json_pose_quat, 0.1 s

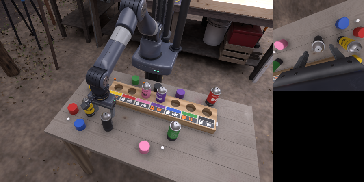R 645 -33 150, 0 -1 -100, 0 -100 1, 75. Base. Camera 1019 262 820, -62 -23 -75, -37 93 2
{"arm": {"position": [0.645, -0.033, 0.150], "rotation": [0.003, 1.000, 0.001, -0.001], "gripper": 0.075}, "base": [0.000, 0.000, 0.000]}

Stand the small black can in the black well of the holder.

{"arm": {"position": [0.644, -0.032, 0.147]}}
